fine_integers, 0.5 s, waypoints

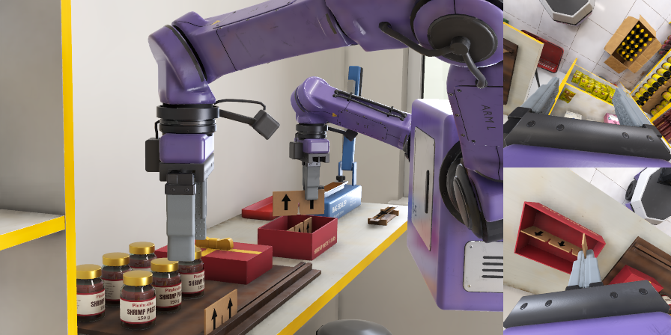R 282 -632 979, 0 2 -100, -34 94 2, 2. L 426 253 1076, 0 0 -100, 0 100 0, 94. Base. Camera 294 1179 1290, 6 -99 -14, -100 -7 1
28247,-63227,97869,-5501,30912,318,196,42630,25271,107577,-5,31412,-14,9400,0,0,0

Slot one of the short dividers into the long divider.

27055,-72533,96065,-187,31429,10,0,42617,25234,107607,-4,31412,-1,9400,-2,0,4
